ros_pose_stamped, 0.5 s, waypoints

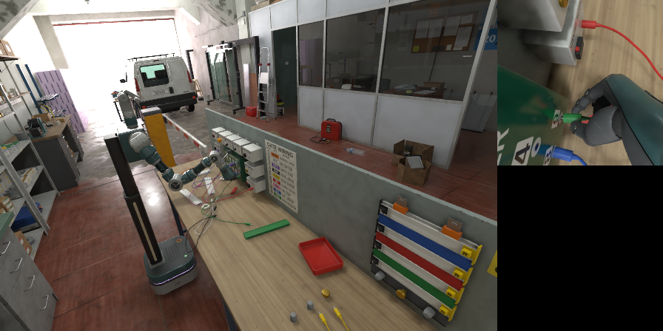R 581 -380 960, 59 36 -72, -7 -87 -49, 0, tips 14 38 124, 21 60 127, 7 45 62, -10 43 56, -22 41 51. Base. Camera 14 -1770 1763, 39 81 -44, 87 -48 -11
pose: {position: {x: 0.5812, y: -0.3796, z: 0.9604}, orientation: {x: -0.922, y: 0.112, z: -0.294, w: 0.228}}
gripper: {position: 0.0000}
thumb: {thumb_x: 0.0136, thumb_y: 0.0377, thumb_z: 0.1240}
index: {index_x: 0.0208, index_y: 0.0601, index_z: 0.1269}
middle: {middle_x: 0.0066, middle_y: 0.0448, middle_z: 0.0623}
ring: {ring_x: -0.0100, ring_y: 0.0433, ring_z: 0.0557}
little: {little_x: -0.0217, little_y: 0.0414, little_z: 0.0510}
base: {forward: 0.0000, left: 0.0000, turn_left: 0.000}

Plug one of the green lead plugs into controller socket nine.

pose: {position: {x: 0.5844, y: -0.3764, z: 0.9610}, orientation: {x: -0.921, y: 0.108, z: -0.296, w: 0.230}}
thumb: {thumb_x: 0.0217, thumb_y: 0.0577, thumb_z: 0.1163}
index: {index_x: 0.0201, index_y: 0.0367, index_z: 0.1173}
middle: {middle_x: 0.0066, middle_y: 0.0448, middle_z: 0.0622}
ring: {ring_x: -0.0102, ring_y: 0.0436, ring_z: 0.0554}
little: {little_x: -0.0213, little_y: 0.0412, little_z: 0.0515}
base: {forward: 0.0001, left: -0.0001, turn_left: 0.001}
